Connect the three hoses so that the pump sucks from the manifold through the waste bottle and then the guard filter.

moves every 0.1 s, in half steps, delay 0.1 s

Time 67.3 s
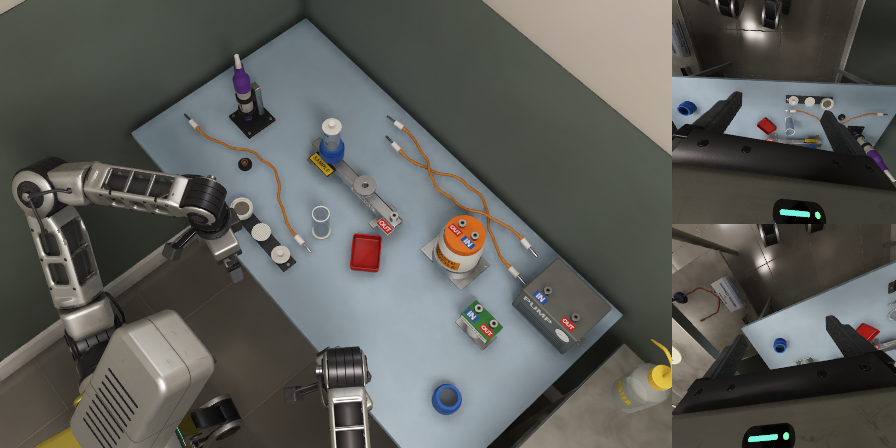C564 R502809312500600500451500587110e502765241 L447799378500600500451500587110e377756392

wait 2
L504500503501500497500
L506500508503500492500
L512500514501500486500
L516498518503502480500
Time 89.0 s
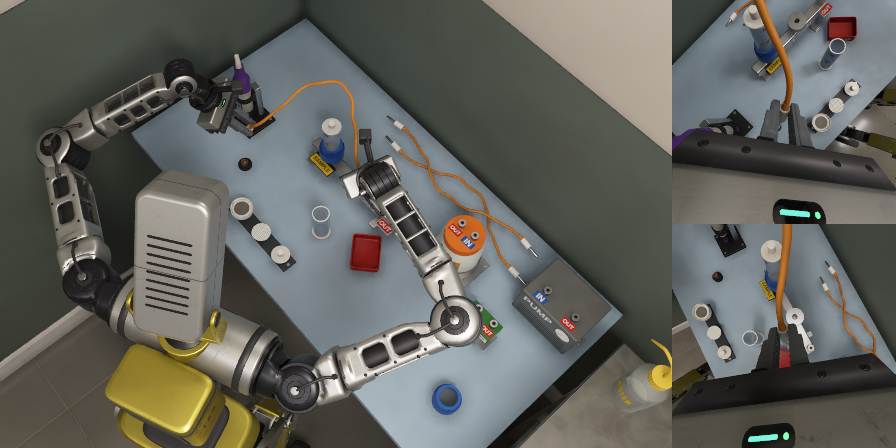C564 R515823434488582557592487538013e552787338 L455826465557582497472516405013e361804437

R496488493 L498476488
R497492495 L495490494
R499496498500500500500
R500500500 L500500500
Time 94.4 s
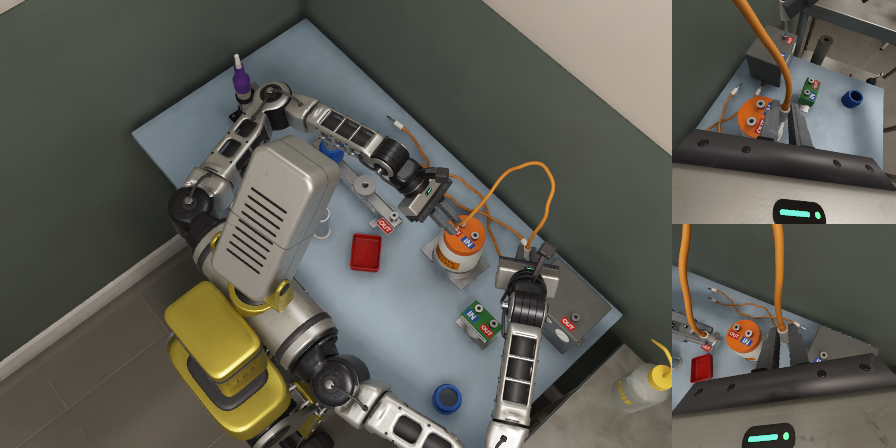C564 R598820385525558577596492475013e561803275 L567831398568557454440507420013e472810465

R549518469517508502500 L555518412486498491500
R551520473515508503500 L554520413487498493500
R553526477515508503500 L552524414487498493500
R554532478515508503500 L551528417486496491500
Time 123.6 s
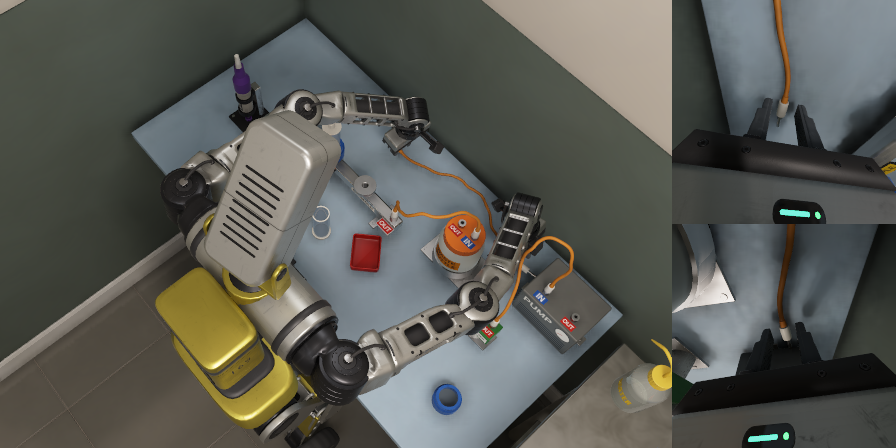C564 R611883404518597483568500574032e564813354 L543883485495598518420507440032e481802457

R508518494 L495522507
R504514495 L498514505
L497508504
R502504499
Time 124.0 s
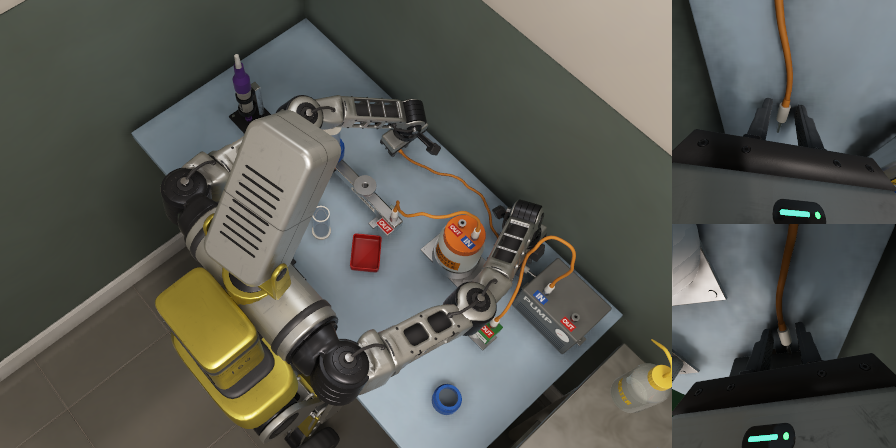C564 R612886403518597484568500574032e563815354 L542886486495598518420507440032e481805456

hold
hold
R500502500500500500468 L500504500500500500468
hold
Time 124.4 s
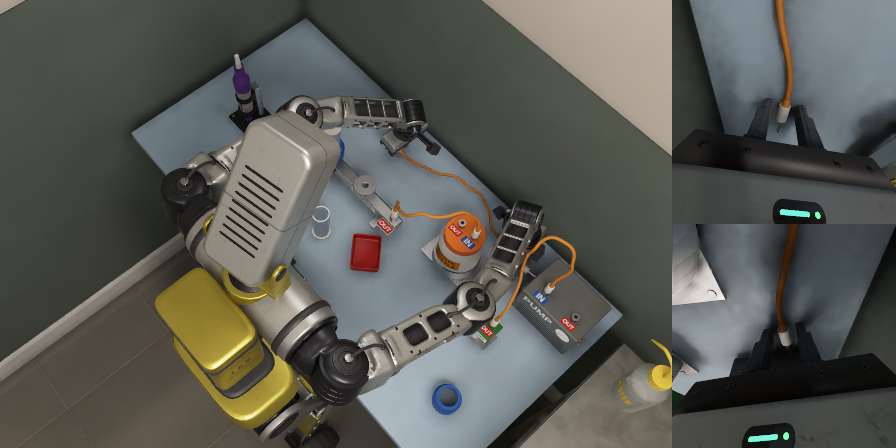C564 R612886403518597484568500574021e563815354 L542886486495598518420507440015e481805456

hold
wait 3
R502490504 L499494503
R504474507 L496486502
R503454514 L495474498497500499500
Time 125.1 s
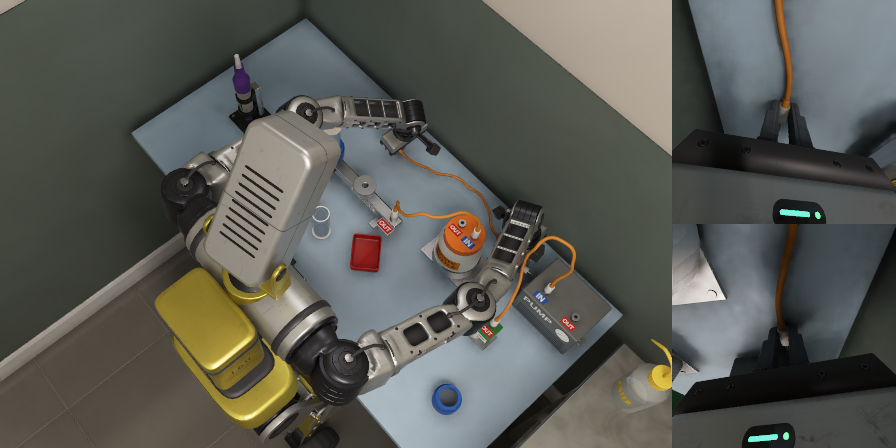C564 R613885403518597484568500574013e564814354 L542886486495598518420507440013e481803457

R502438521 L492470493494500497500
R501420531505504502500 L491464491487502493500
R499406537511508503500 L489462488484502490500
R495400539517510502500 L490462485480502488500
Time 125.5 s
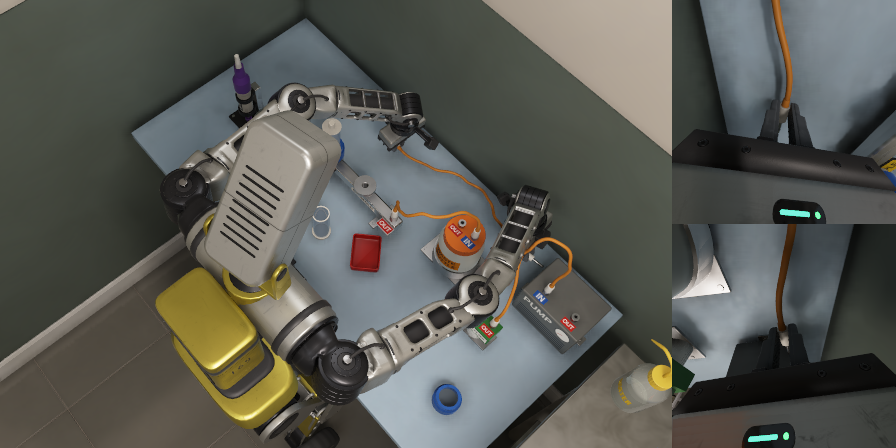C564 R613871409517598486569499572013e564806357 L540879485499599512420506440013e474797463

R491400539522512502500 L494464480475504486500
R488400533526514502500 L495466478472504485500
R485398528529516503500e522472464 L500466475472504485500
R482398518530518502500 L504468473474506484500
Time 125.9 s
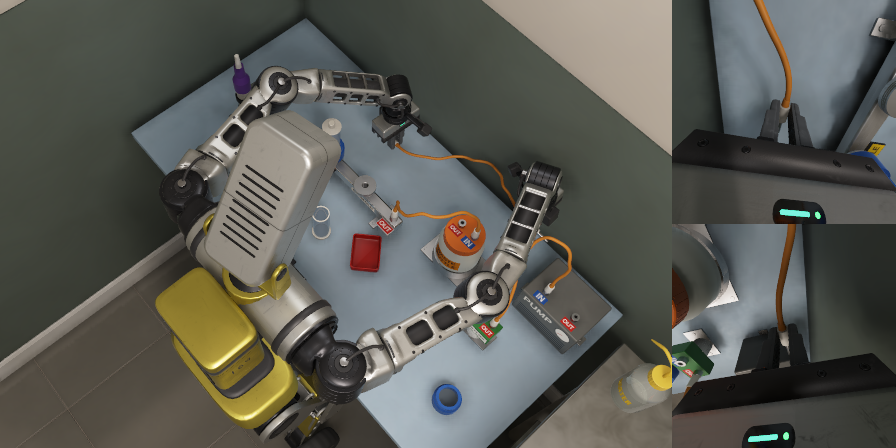C564 R611849416515599501575488565013e568798352 L539871481509599494419504441013e466795469

R480400508532518501500 L507468469474506484500
R475402500533516498500 L510468468472504485500
R473404492533516498500 L513468464472504485500
R470412482532516501500 L516470462472504485500
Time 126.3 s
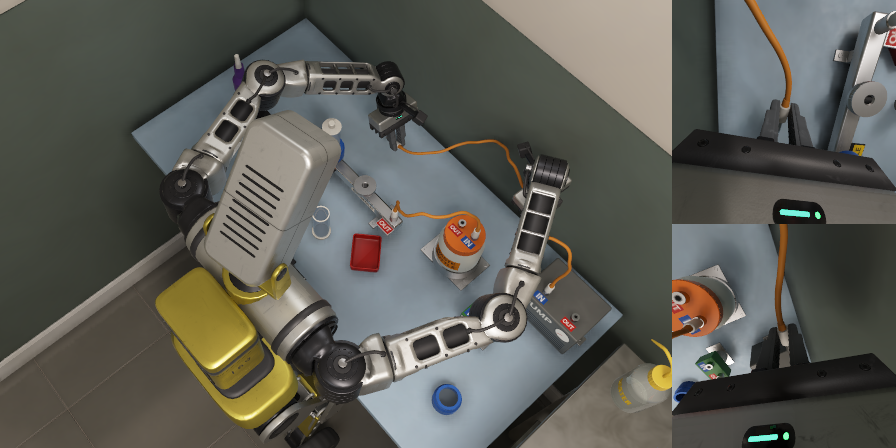C564 R606828417517596522583474550013e573794338 L541864474519595474417501444013e462796471

R468418474533516503500 L521470458474504484500
R464426465533514503500 L524468456474504484500
R462434459533514503500 L528468454474506484500e507506496
R461446452534514505500 L529470453474504484500
